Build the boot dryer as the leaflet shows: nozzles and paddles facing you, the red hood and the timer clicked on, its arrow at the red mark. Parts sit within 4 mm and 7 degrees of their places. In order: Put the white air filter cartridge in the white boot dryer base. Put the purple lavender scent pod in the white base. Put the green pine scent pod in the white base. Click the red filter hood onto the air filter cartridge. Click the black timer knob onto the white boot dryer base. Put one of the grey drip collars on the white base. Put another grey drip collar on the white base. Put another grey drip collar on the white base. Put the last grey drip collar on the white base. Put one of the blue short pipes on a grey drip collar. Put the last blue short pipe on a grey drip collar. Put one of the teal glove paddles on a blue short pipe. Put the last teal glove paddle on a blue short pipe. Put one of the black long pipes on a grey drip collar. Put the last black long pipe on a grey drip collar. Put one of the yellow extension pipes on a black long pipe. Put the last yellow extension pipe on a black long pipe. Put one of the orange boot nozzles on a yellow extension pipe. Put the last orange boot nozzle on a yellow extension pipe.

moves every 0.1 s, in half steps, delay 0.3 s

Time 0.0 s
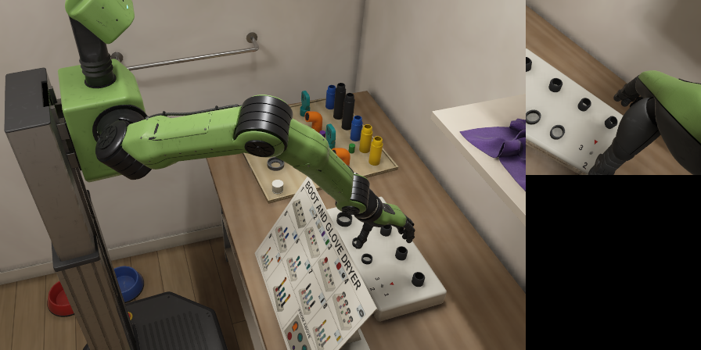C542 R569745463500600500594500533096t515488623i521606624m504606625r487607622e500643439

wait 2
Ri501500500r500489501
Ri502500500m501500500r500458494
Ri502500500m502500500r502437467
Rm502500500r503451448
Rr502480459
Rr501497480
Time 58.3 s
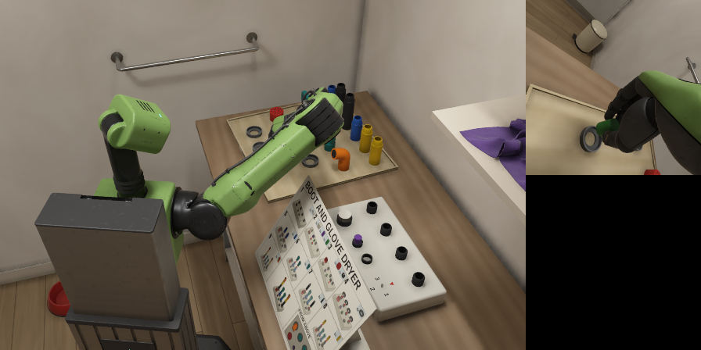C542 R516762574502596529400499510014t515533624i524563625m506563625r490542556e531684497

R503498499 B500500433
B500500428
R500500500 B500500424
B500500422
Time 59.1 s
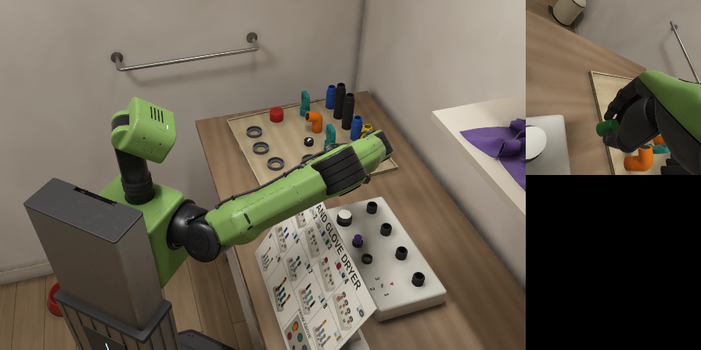C542 R553762529513596526412499547014t514533624i524562625m506563625r490543556e538684452

Rt503511497 B500500441
B500500451
B500500460
R498500502 B500500470
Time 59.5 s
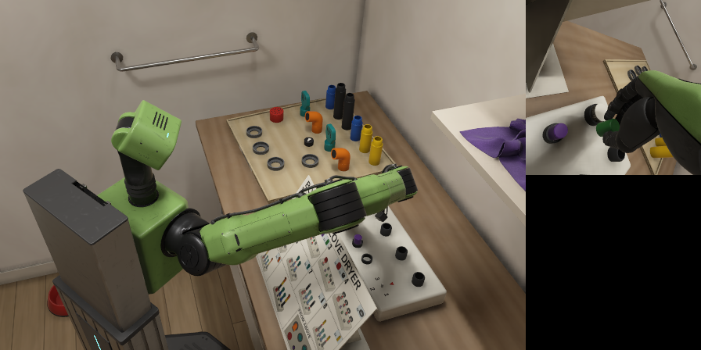C542 R565762499518596523424499565014t514533624i524562625m506563625r490543556e534684427

B500500482
B500500493
R498500502
hold
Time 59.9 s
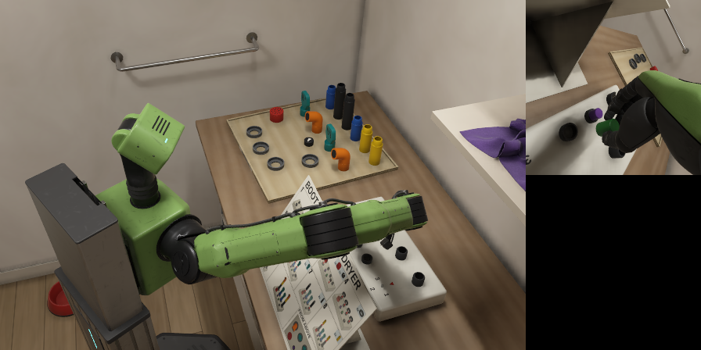C542 R569762480521596521433499574014t515533624i524562625m506562625r490543556e529684413

hold
hold
R493514497500494500500
R489528494500488502500
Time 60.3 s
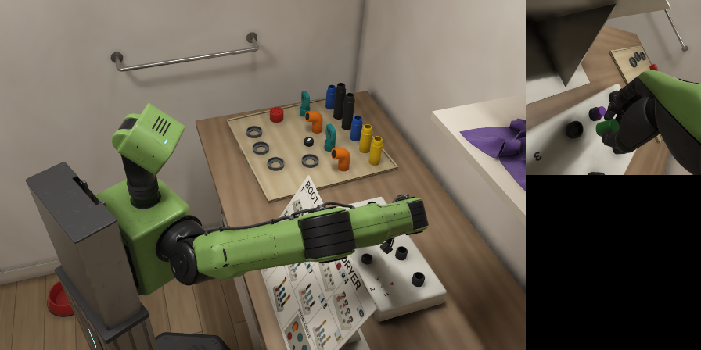C542 R569762479521596520434499575014t515533624i524562625m506562625r490543556e528684412

R488532490500484502500
R492530491502484500500
R494526493502488498500
R497522496
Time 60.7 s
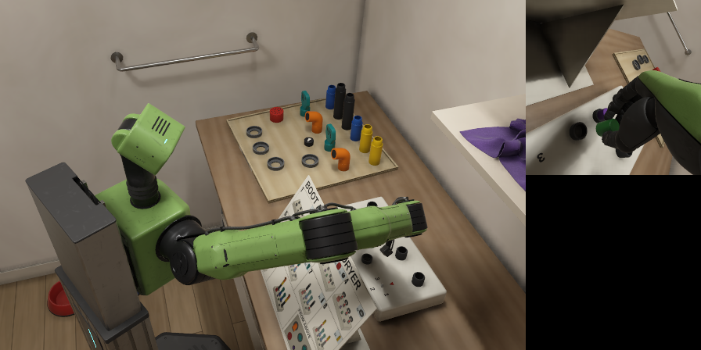C542 R568765478520596521431498572014t515533624i524562625m506562625r490543556e529686412

R500514498500496500500
R500504498500498500500
hold
hold
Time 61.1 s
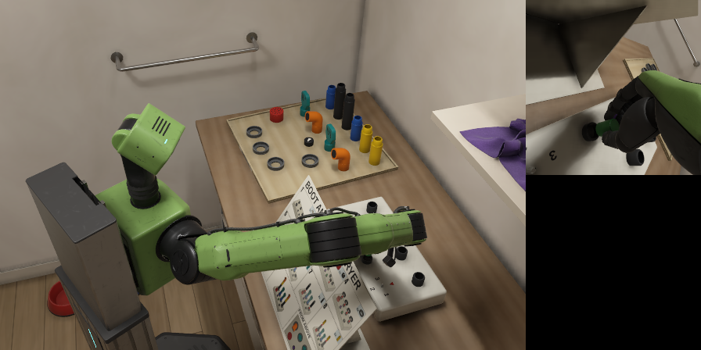C542 R566771477519595524425498566014t515533624i524562625m506562625r490543556e531688412

R498504502500500498500
R499510504
R498514502
R500512500498502500500t501511497
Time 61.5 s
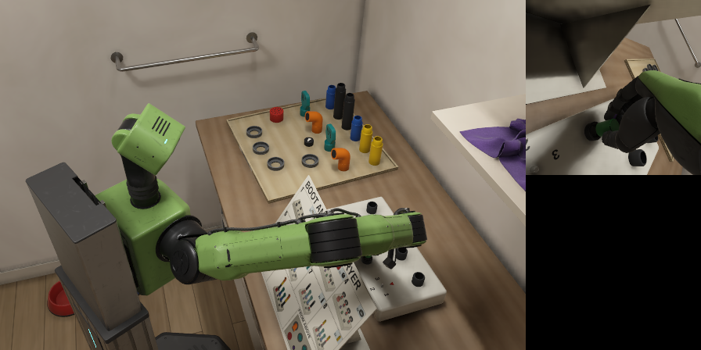C542 R566771476519595524424498565014t515533624i524562625m506562625r490543556e531689412

R500512500
R500512502500504500500
R498514502502506500500
R500516500
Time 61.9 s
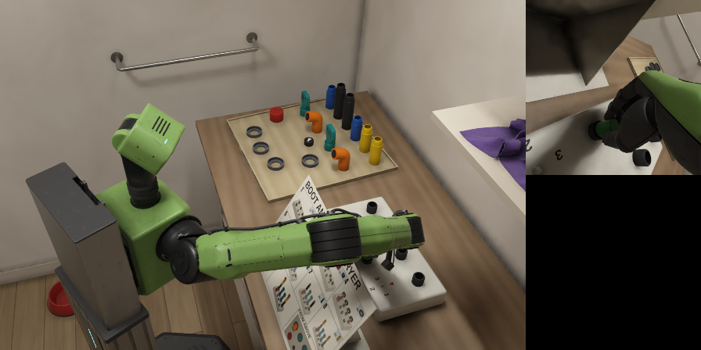C542 R566774477519595523425499566014t515533624i524562625m506562625r490543556e532689413

R500510500500502500500
hold
hold
hold
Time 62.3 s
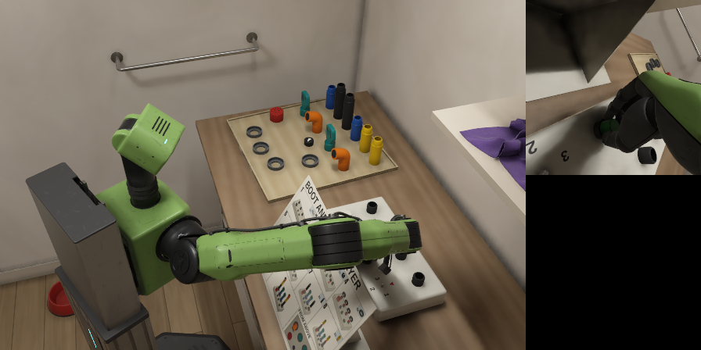C542 R566777477520595523427499568014t514533624i524562625m506562625r490543556e532691412

Rt501509498i499496499m500496499
Rt500503500i500499500m500499500
Rt500499500i500501500m500501500
Rt500498500i500502500m500502500
Rt500497500i500503500m500503500
Rt500496500i500504500m500504500
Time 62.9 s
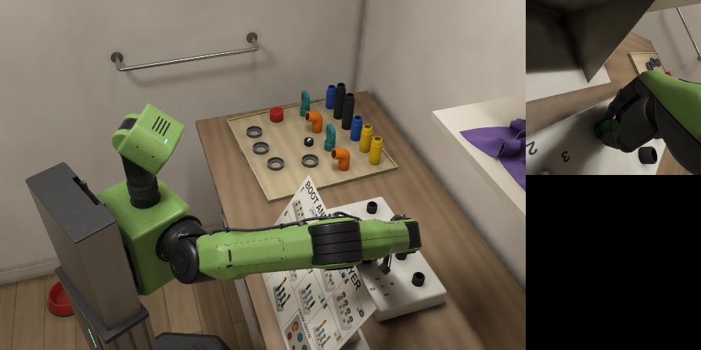C542 R566777477520595523427499568016t514532625i524562625m506563625r490543556e532691412

Rt501493500i500506500m500506500r500498504
Rr500499505
Rr500499505
Rr500499506
R500498500
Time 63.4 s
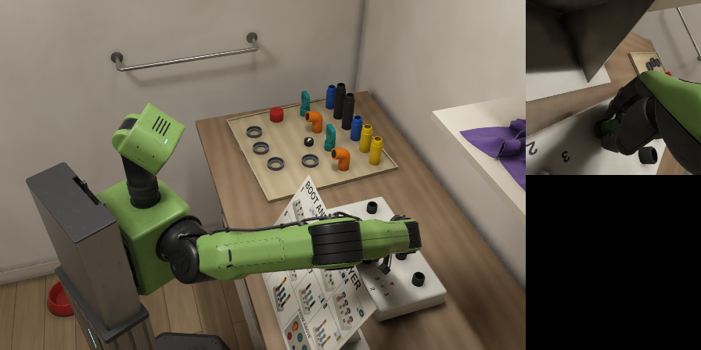C542 R566777477520595523427499568026t514527625i524567625m506568625r490543556e532691412

R500480500500496500500r500499504
R500462502500492500500
R502454500498496502500
R502456498495502507500t500496500i500504500m500504500
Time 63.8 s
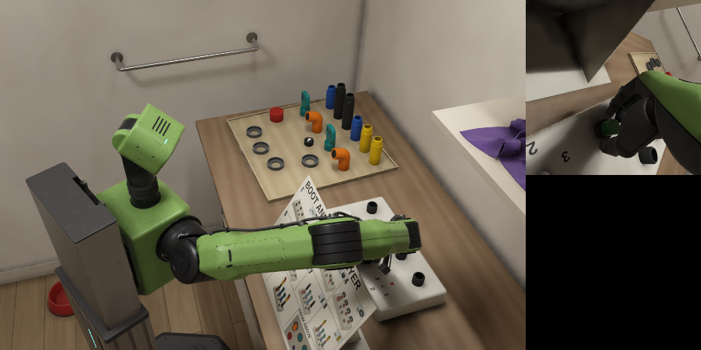C542 R566777477520595523427499568032t515523625i524570625m506570625r490541564e532691412

R501464496496506509500t500488500i500512500m500512500
R504476497495508507500t500483500i500517500m500517500
R502488498497506505500
hold
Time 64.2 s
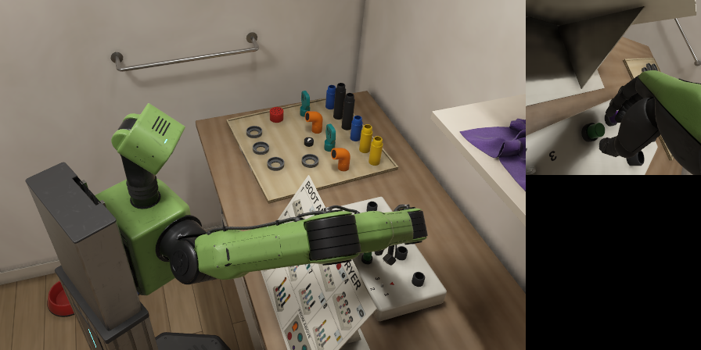C542 R566768477517596522425498566034t515522625i524571625m506571625r490540566e530687413

hold
hold
hold
B500500503
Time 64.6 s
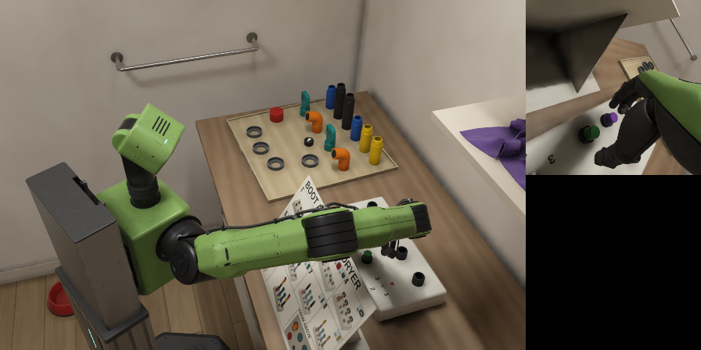C542 R567765476514597519428497569066t515506625i524588625m506588625r490540566e530686413

B500500509
B500500518
B500500525
R498500502 B500500531
B500500537
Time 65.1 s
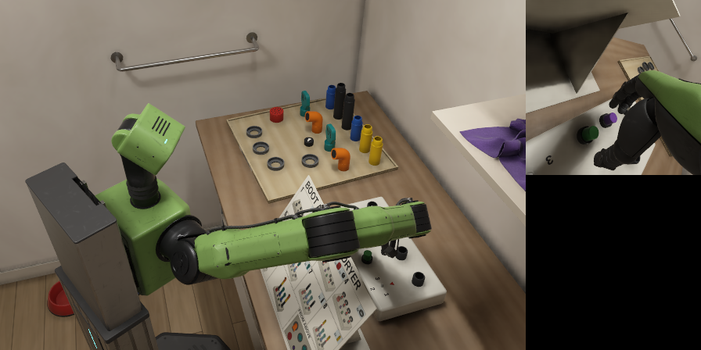C542 R566765477514597519427497568068t515505625i524588625m506588625r490540566e530686414

B500500544
B500500550
B500500555
B500500560
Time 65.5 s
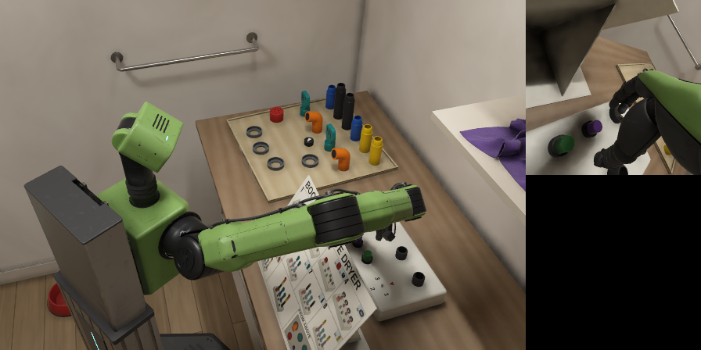C542 R564765491512597521421497562068t515505625i524588625m506588625r490540566e534686424

B500500565
R498500502 B500500569
B500500572
B500500576
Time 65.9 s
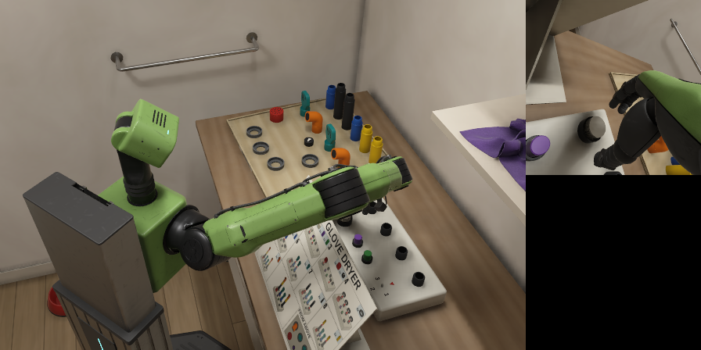C542 R557765514509597522412497548068t515505625i524588625m506588625r490540566e538686443

B500500579
B500500581
B500500582
B500500583
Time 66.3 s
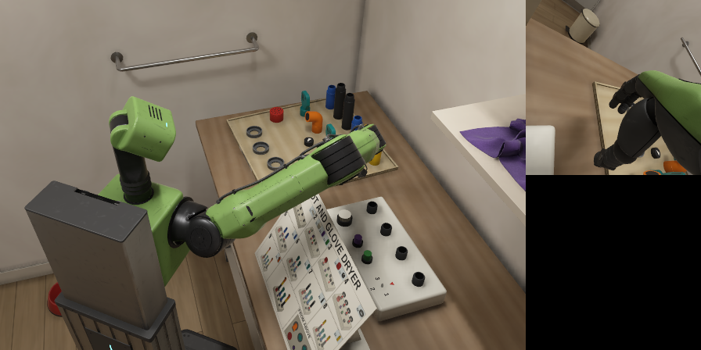C542 R541765542504597524404497527068t515505625i524588625m506588625r490540566e538686469

B500500583
B500500583
B500500582
B500500581
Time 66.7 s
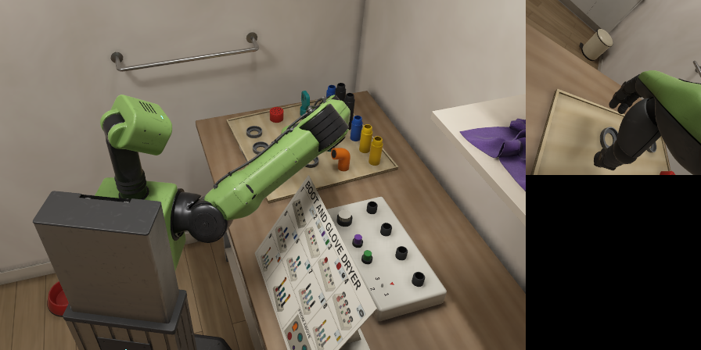C542 R517765569498597524400497502068t515505625i524588625m506588625r490540566e532686498

B500500579
B500500576
B500500572
B500500569
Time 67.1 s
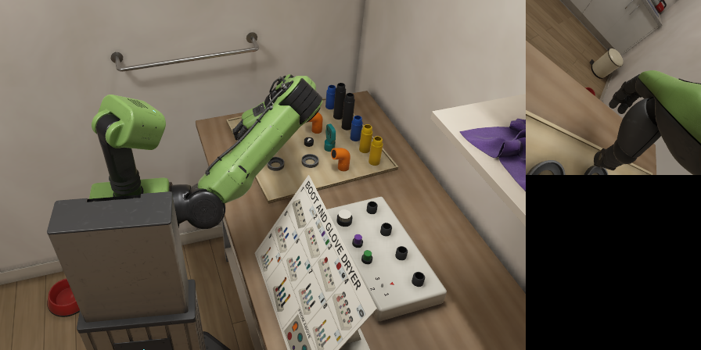C542 R486765589492597523403497477068t515505625i524588625m506588625r490540566e519686524

B500500565
B500500560
B500500554
B500500549
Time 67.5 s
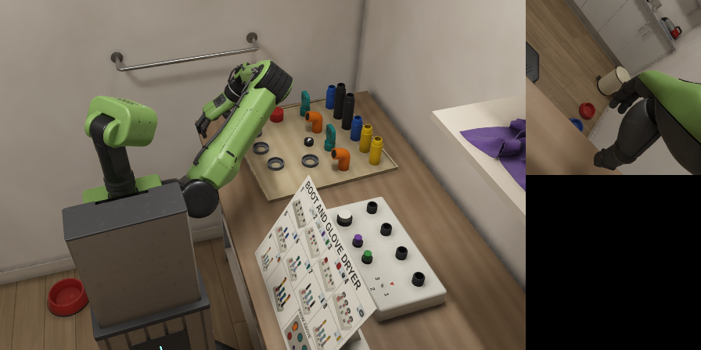C542 R455765600487597520410497456068t515505625i524588625m506588625r490540566e502686544

B500500543
B500500537
B500500530
R503500501 B500500524
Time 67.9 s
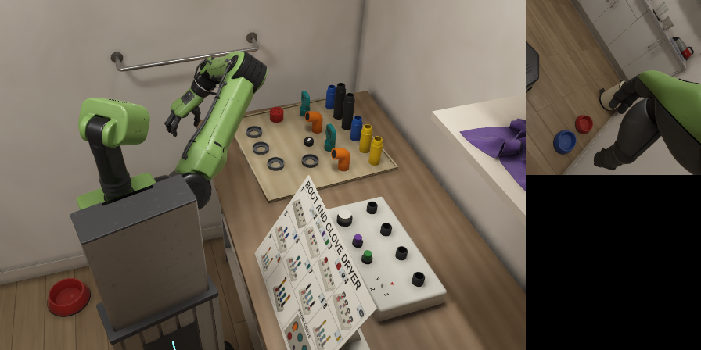C542 R431765604484597518419497442068t515505625i524588625m506588625r490540566e486686557

B500500517
B500500510
hold
hold
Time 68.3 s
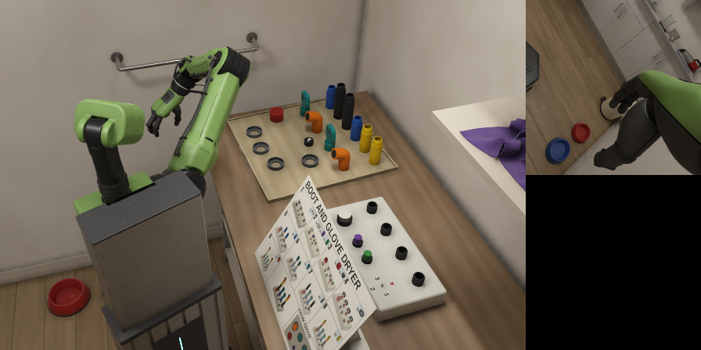C542 R417765604482597516425497434068t515505625i524588625m506588625r490540566e476686562

R509496525502508501500 B500500500
R516490552507516502500
R528488571509522504500
R537486583509528504500
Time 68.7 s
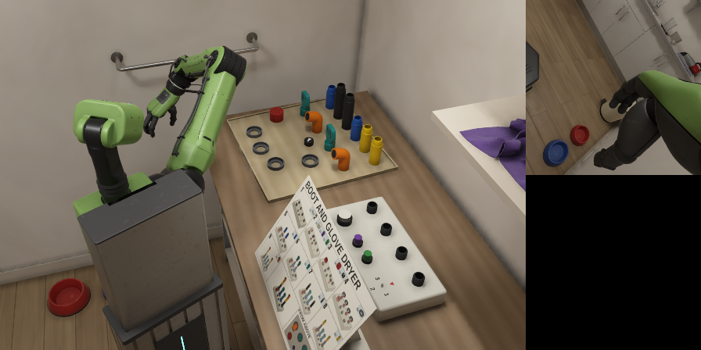C542 R414765604482597516426497433068t515505625i524588625m506588625r490540566e474686563

R546484587509532504500
R550484586511532503500
R558486584509532504500
R563488578509534504500
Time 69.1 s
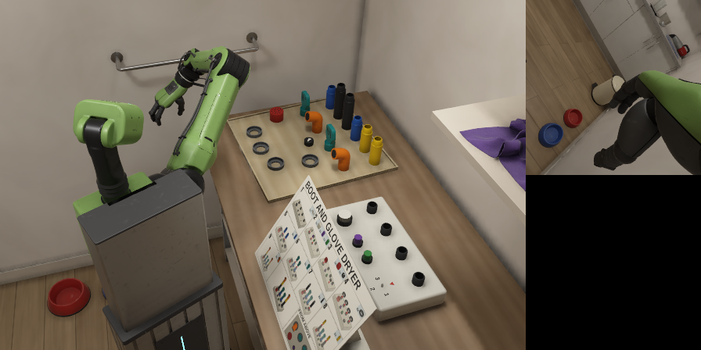C542 R420763619483596524416499445068t515505625i524588625m506588625r490540566e477689565

R570490574507534504500
R575490569507534502500
R579492563505534503500
R582494559505536503500
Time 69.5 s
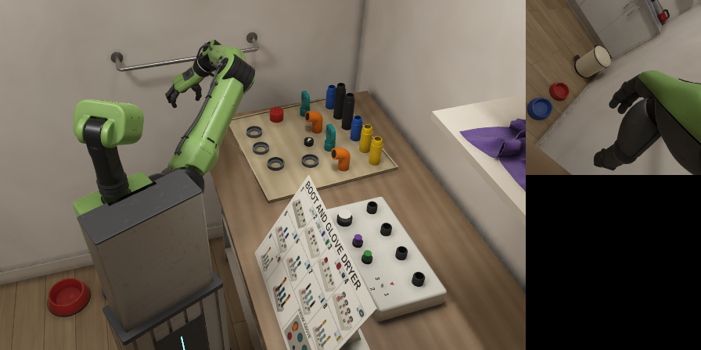C542 R433760638487593534405499468068t515505625i524588625m506588625r490540566e480694566

R589498553505536505500
R593500545504536505500
R595504536501536504500
R595508530501534504500
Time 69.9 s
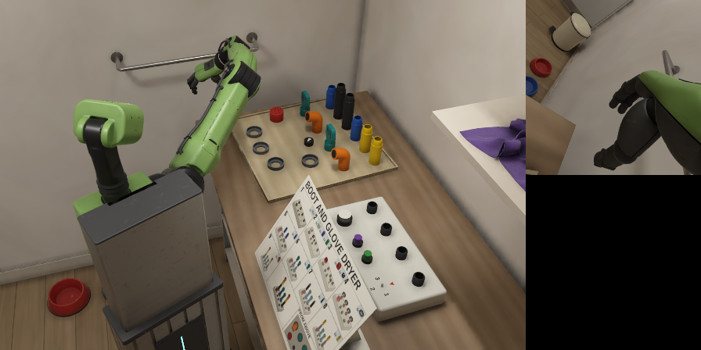C542 R451758652494591540400497494068t515505625i524588625m506588625r490540566e484700567

R597512523501534504500
R598516517499536504500
R598522509495536505500
R595528499496536507500
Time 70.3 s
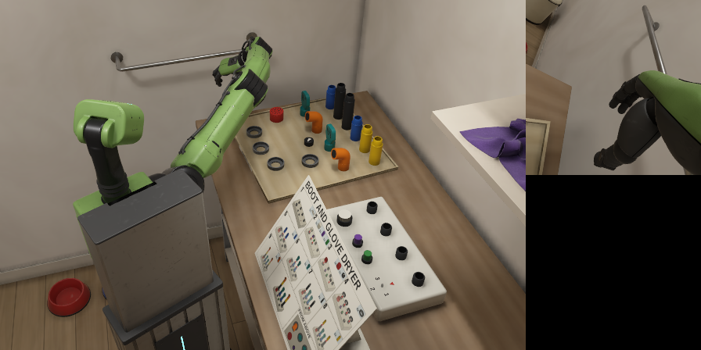C542 R472759660502591542402493520068t515505625i524588625m506588625r490540566e488707567

R591534492494534508500
R583544484490532509500
R565550480488528509500
R546554479489522507500
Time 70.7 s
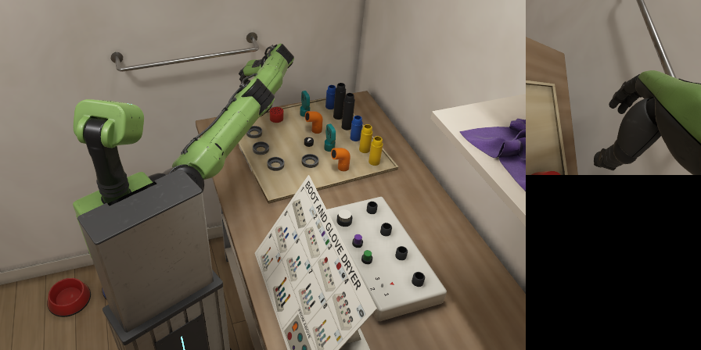C542 R494763662508592538412489546068t515505625i524588625m506588625r490540566e493714566

R523550485493514504500
R507540494497508503500
R498522499
hold
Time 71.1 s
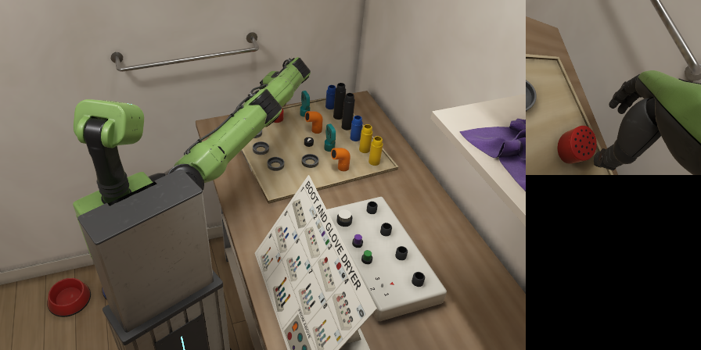C542 R509774657509595529424487564068t515505625i524588625m506588625r490540566e498721564

R500500500
R500500500500500500500
R500502500
R498512501500504500500
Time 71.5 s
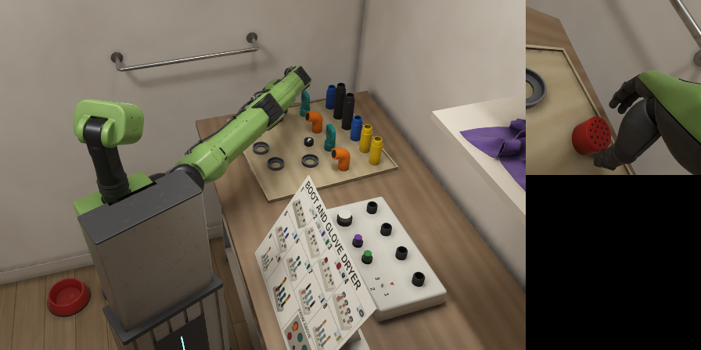C542 R510780656509596527427487567068t515505625i524588625m506588625r490540566e499723563

R499526502500506500500t500503500i500495500m500496500
R498532501499508498500t500504500i500494500m500495500
R498530501500508500500i500494500m500495500
R498522501500506500500t500503500i500495500m500495500
R500516500500504500500t500503500i500495500m500495500
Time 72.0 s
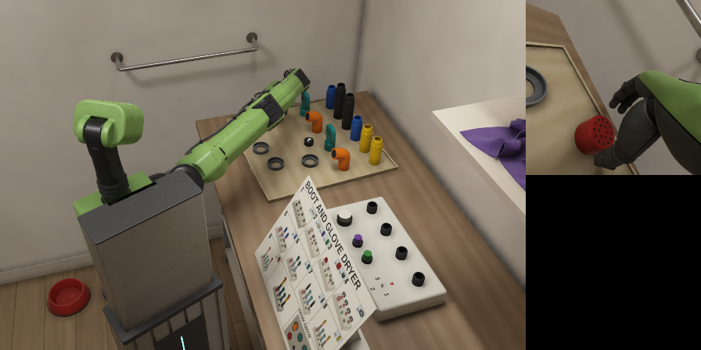C542 R510783656509596527429487569066t515506625i524587625m506587625r490540566e500723563

R500508500t500503500i500495500m500495500
Rt500503500i500495500m500495500
R500500500500500500500t500504500i500495500m500495500
Rt500504500i500495500m500495500
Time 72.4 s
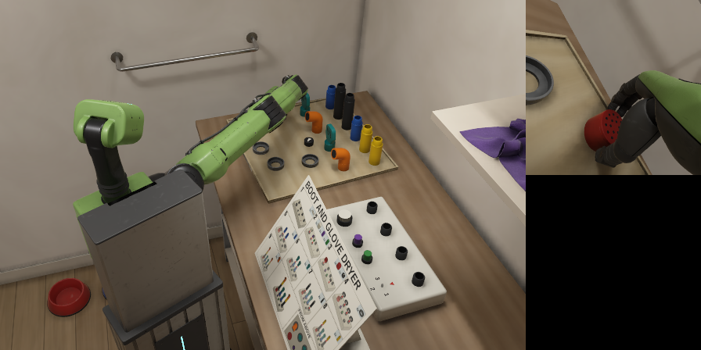C542 R510788656511596527432488573055t515510625i524579625m506580625r490540566e501725563

Rt500501500i500499500m500499500
Rt501520497i499492499m500492498r500500499
Rt503539490i498483496m500483494r500500497
R498486501500496500500t505550481i497476492m499476490
R494462500500488500500t505548482i497475492r500500497
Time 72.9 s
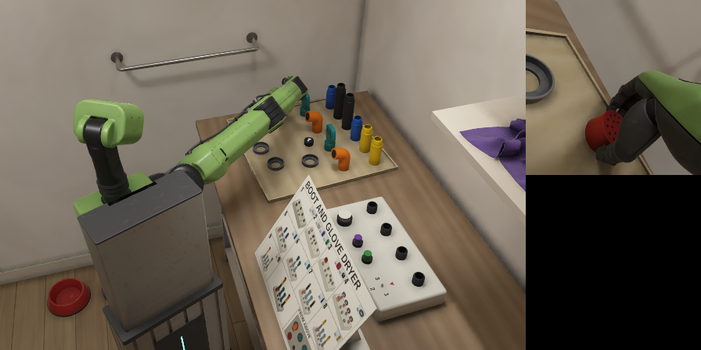C542 R510789656511596527433488573048t515511625i524574625m506575626r490540566e501725563

R475446499498478501500t506550480i497472491m499473489r500500497
R449444495499472502500m500474490
R428452493497468505500r500500497
R412460489497464505500
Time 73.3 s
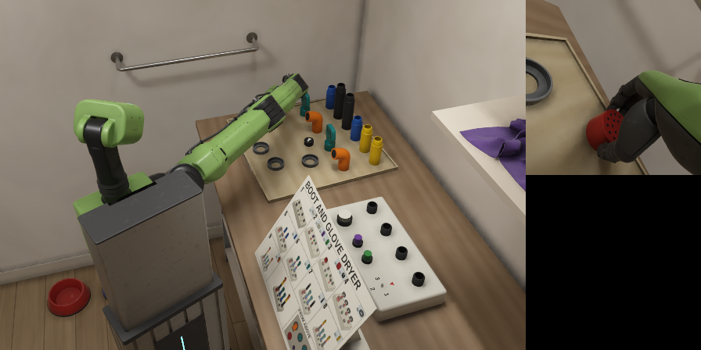C542 R509785656510596527430488570043t515515624i524573625m505574625r490540563e500724563

R403466485497462505500r500501497
R399470480497462505500
R398474474497462505500
R398474469499462504500r500501499
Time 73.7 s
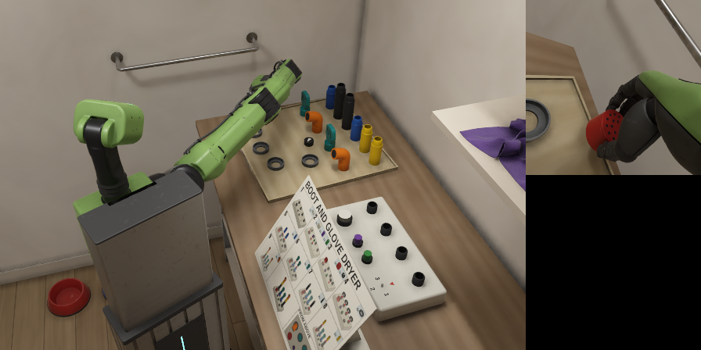C542 R494775655501596527415487552043t515515625i525573625m504573625r490540559e496718565

R399474465499462504500
R402476458499464504500
R403478454499464502500r500501499
R407478448501462502500
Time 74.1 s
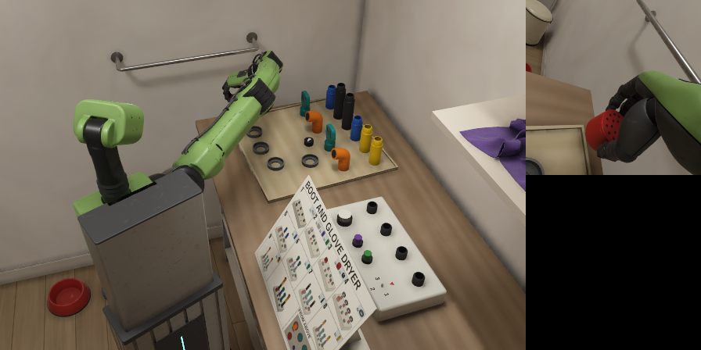C542 R472769650491597524404485525043t515515625i525573625m504573625r490542557e493711566

R410478442501462502500
R412480435499464502500
R417480431500464500500
R422482426500464500500
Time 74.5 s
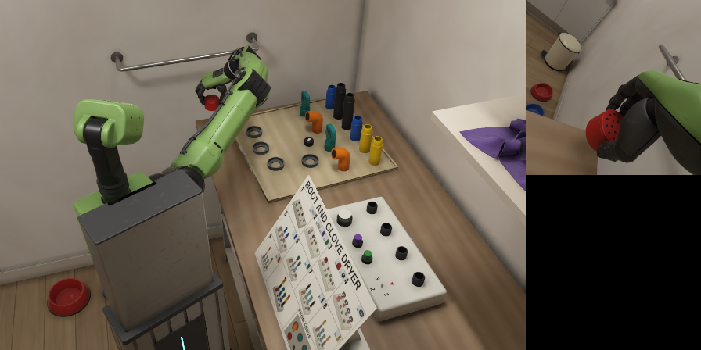C542 R450764640483597520401484498043t515515625i525573625m504573625r490543556e489704565

R429484422500464500500
R437486420500466500500
R449488425500470500500
R462492436500476500500
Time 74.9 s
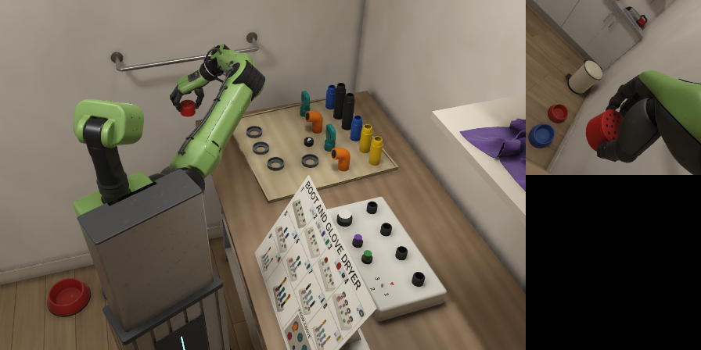C542 R431760625479597515406484471043t515515625i525573625m504573625r490543556e486696564

R476496457500484500500
R490498480
hold
hold
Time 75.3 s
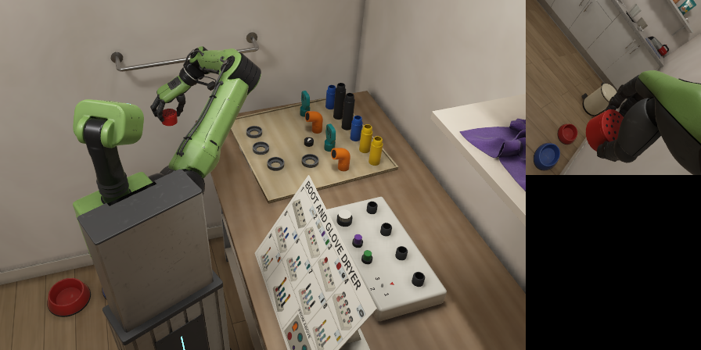C542 R419757609477597510415485450043t515515625i525573625m504573625r490543556e483690561

hold
hold
R500500500500500500500
B500500496
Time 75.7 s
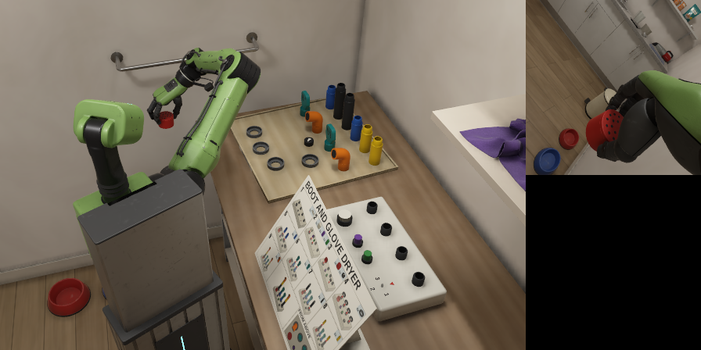C542 R418757607476597509416485447043t515515625i525573625m504573625r490543556e483689561

B500500488
B500500479
R502498499 B500500471
B500500464
Ri495472491m501475491 B500500456
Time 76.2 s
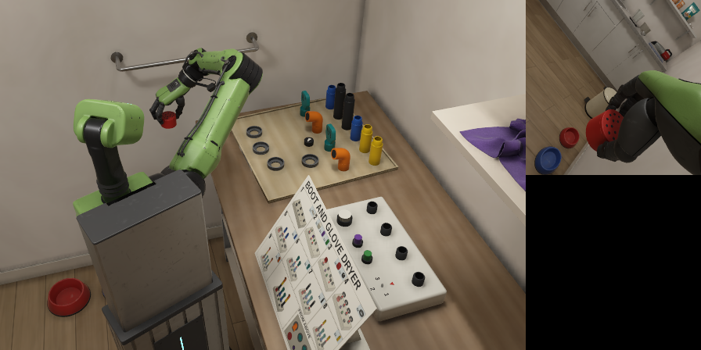C542 R421757607476597510415485449043t515515625i525573625m504573625r490543556e485689560

B500500449
R502500499 B500500443
B500500438
B500500433
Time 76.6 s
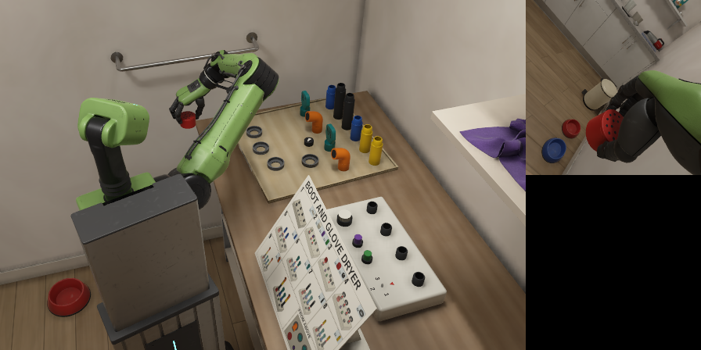C542 R439757606478597513410484460043t515515625i524573625m505573625r490543556e495689553

B500500428
B500500424
B500500421
B500500419
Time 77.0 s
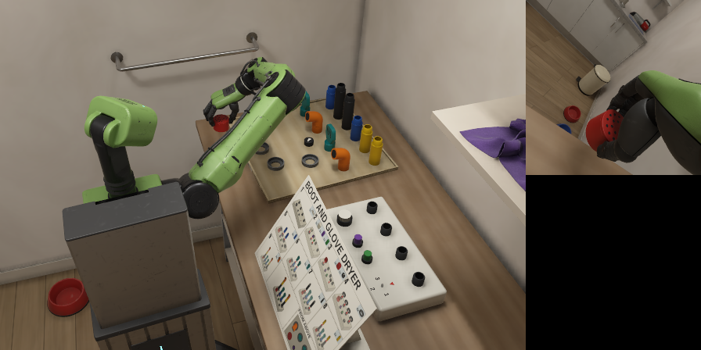C542 R467757600480597517404484478043t515515625i524573625m505574625r490543556e512689537

R500498500 B500500418
B500500418
B500500419
B500500420
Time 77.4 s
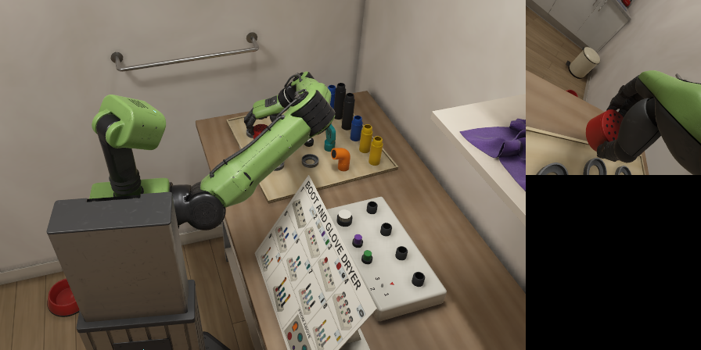C542 R500757585485597521401484502043t515515625i524573625m505573625r490543556e528689514

B500500423
B500500426
B500500430
B500500434
